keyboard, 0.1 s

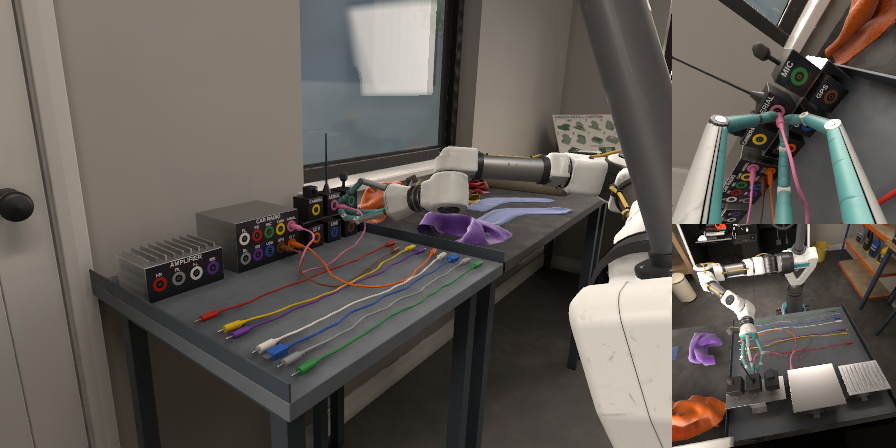R 18 266 1128, -76 25 59, 20 97 -15, 5, tips 0 -18 198, 4 2 199, -5 3 199. Base. Camera 357, 0 26 97, 100 0 0

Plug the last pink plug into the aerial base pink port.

> w1 z3
